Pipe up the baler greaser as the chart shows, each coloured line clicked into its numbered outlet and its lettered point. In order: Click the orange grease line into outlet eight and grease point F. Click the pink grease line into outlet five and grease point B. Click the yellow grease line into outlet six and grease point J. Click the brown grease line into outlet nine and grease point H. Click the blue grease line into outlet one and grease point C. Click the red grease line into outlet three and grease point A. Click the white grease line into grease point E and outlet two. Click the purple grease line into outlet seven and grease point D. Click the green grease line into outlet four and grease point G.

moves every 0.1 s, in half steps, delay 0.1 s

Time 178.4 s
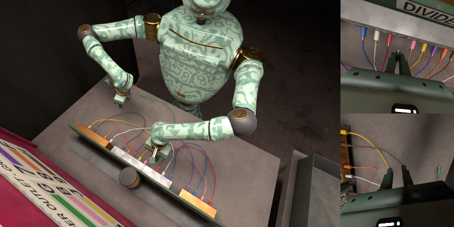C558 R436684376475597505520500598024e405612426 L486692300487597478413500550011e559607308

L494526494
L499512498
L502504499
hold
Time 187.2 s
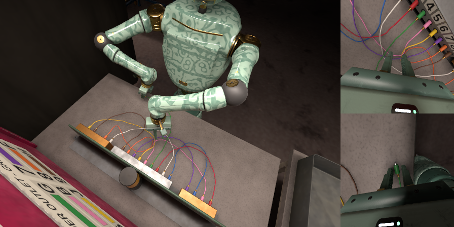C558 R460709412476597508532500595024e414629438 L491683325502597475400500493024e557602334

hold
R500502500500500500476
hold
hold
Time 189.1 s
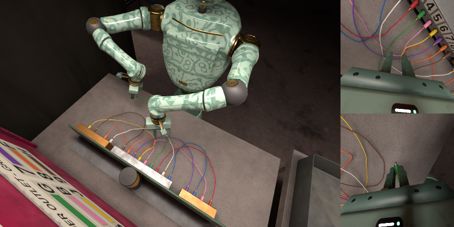C558 R447689393475597499495499600012e411610439 L491683325502597475400500493024e557602334

R492496491
hold
hold
hold
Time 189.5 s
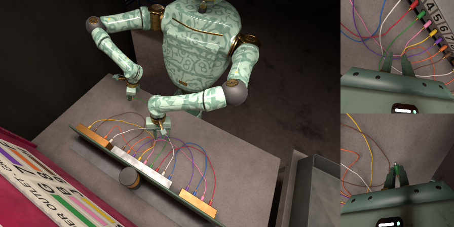C558 R444688390475597498492500600012e411609439 L491683325502597475400500493024e557602334

B501500500
B505500500
R502500499 B511501500
B516501500
B520501500
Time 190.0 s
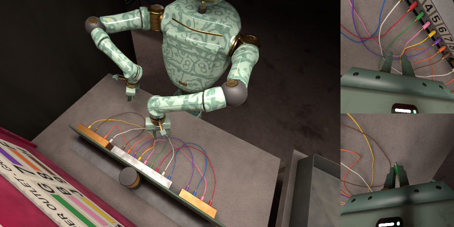C558 R443688388475597497492501600012e410609437 L490683324502597475400500493024e556602332

B521501500
B521501500
B519501499
B516501499
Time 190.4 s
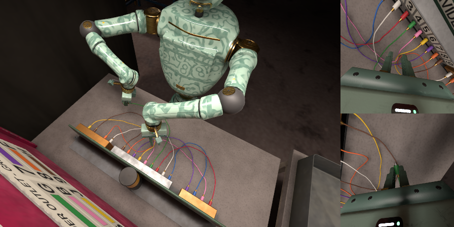C558 R439688380475597498492500600012e407610430 L486683316502597475400500493024e552602325

B511501500
hold
hold
hold
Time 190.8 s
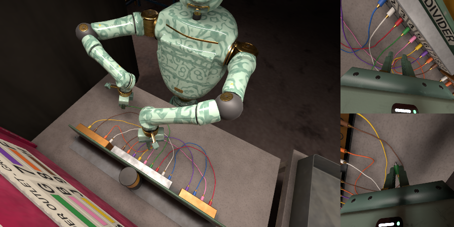C558 R437688375475597498492500600012e404610425 L483683311502597475400500493024e549602320

hold
hold
R490500487500496500500
R483498475500488500500
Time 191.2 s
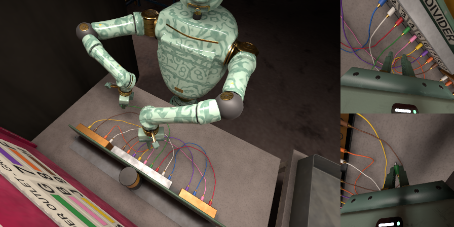C558 R437688376475597498492500600012e404610426 L483683312502597475400500493024e550602321

R475498466500476500500
R470498459500466500500
R467498457498462501500
R468498459498462501500
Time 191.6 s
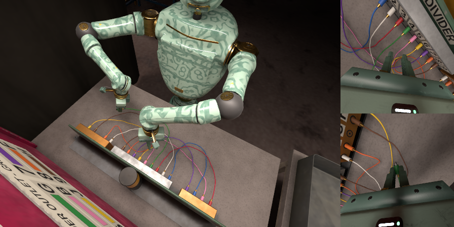C558 R432688369476597494476500597012e405609425 L484683312502597475400500493024e550602321

R468498459500462500500
R469498458501462502500
R469500458499460503500
R470500459498460501500
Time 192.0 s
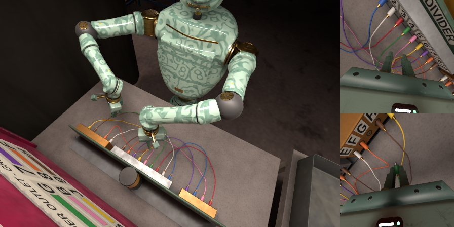C558 R425688360478597488450500587012e405608425 L484683312502597475400500493024e550602320

R470500459500462500500
R469504458500462500500
R472510458500460500500
R473516460498462501500
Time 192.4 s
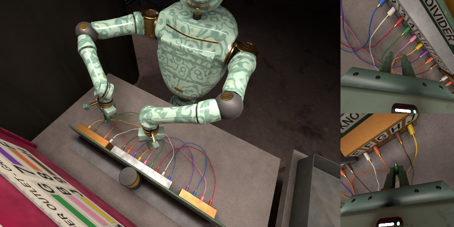C558 R418689351483597482428500569012e405608423 L484683312502597475400500493024e550602320

R475530466498472501500
R479542470500482500500
R489540481500492500500
R494528490
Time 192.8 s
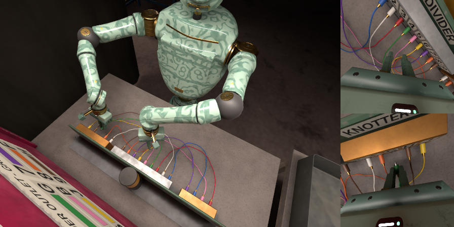C558 R413695343487597479414500552012e407612419 L484683312502597475400500493024e550602320

R498514497
hold
hold
hold
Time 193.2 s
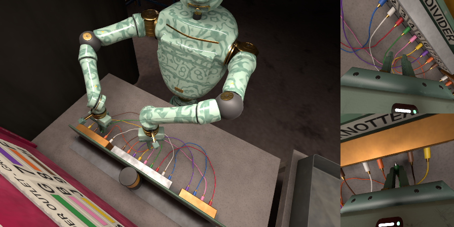C558 R412699342487597478414500551012e408615418 L484683312502597475400500493024e550602321

hold
R497498495502500499500
R494498490
R493498485502500499500
R493498485
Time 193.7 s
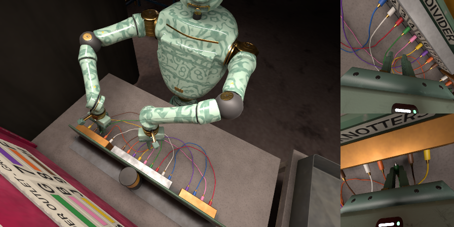C558 R411699341488597479414500551012e409615417 L484683312502597475400500493024e550602321

R492498486
R492498486
hold
hold
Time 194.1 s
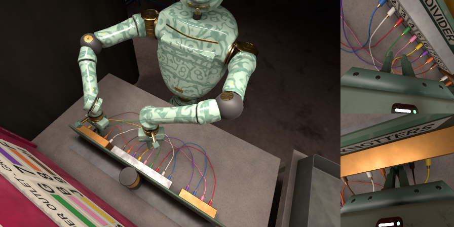C558 R409699338488597480414500551012e410616414 L484683312502597475400500493024e550602320

hold
R494498490497500502500
R490498483495500503500
R490498480
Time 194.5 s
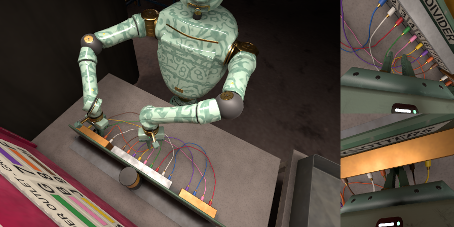C558 R409699337488597480414500551012e410616414 L484683312502597475400500493024e550602321

R490498480495500503500
hold
hold
R496498493497498502500
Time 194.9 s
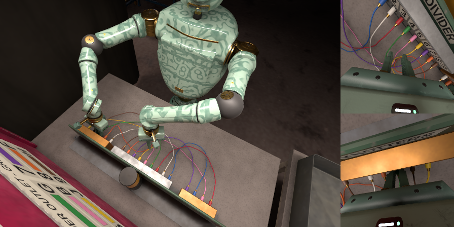C558 R408699337487597479414500551012e411616413 L484683312502597475400500493024e549602321

R499498498498498501500
R501498502
R502498503500500500500
hold
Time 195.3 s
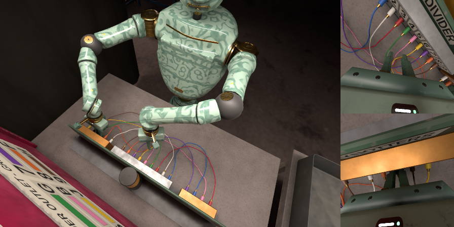C558 R408699337487597479414500551012e410616413 L483683311502597475400500493024e550602320

hold
R504498502500500500512
hold
hold
hold
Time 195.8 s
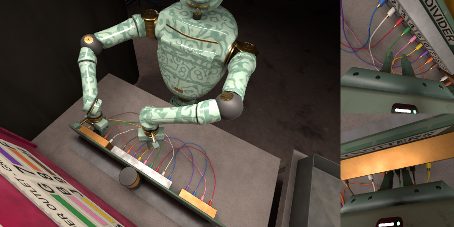C558 R409699337488597479414500551024e410616413 L483683312502597475400500493024e550602320

hold
hold
R502488503 L501486502500506500500
R502474508 L501474502500512500500
R507458515500502500500 L501466502500522500500
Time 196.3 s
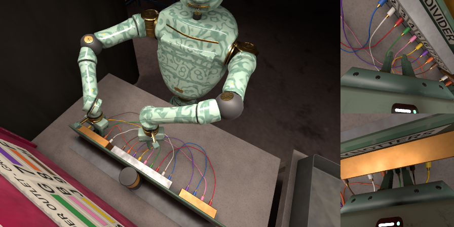C558 R409698337488597479414500551024e410615414 L484682312502597475400500494024e550602320

R509444523500504500500 L501466502500532500500
R514432538498508501500 L504466502498536501500
R517426555498514501500 L507466503498536501500
R519428566500516500500 L510468505500536500500
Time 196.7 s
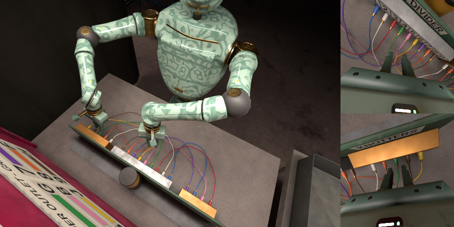C558 R411687342487597479416500554024e407608420 L484675312496597475401500515024e554596320

R518436568500514500500 L514470508500536500500
R516448561500512500500 L521476508500536500500
R513460548500510500500 L525482510500534500500
R511472533 L526490512500524500500
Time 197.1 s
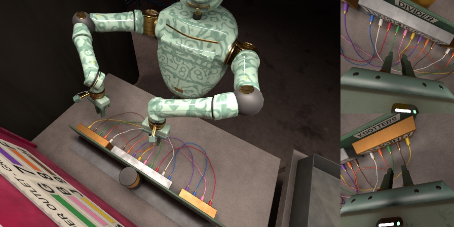C558 R415674355484597479422500562024e403600432 L487669313490597476409500541024e561592318

R505482520 L522496510500512500500
R502490511
L504500502
hold
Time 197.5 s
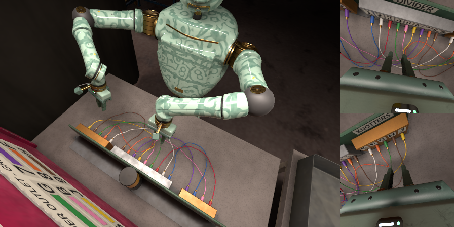C558 R416669360484597480423500564024e402598436 L491668315487597477414500551024e566590317

hold
hold
hold
hold
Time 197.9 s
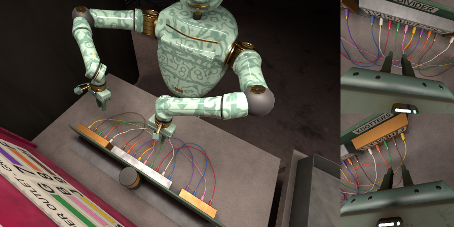C558 R416669360484597480423500564024e402598436 L491668315487597478414500551024e566590317

hold
hold
hold
hold
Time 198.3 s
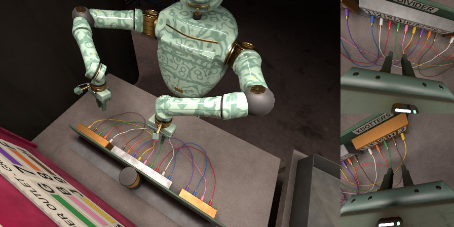C558 R416669360484597480423500564024e402598436 L491668315487597478414500551024e566590317

done
